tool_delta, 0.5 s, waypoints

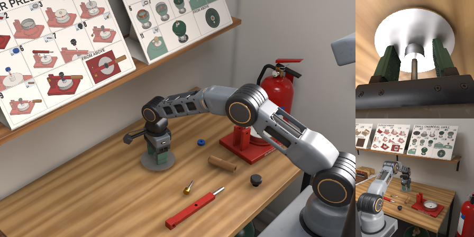R -72 1042 1265, 0 100 0, -49 1 87, 54. Base. Camera 1068, 0 57 82, 100 0 0

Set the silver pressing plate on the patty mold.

R500500499500500500446 B500500500
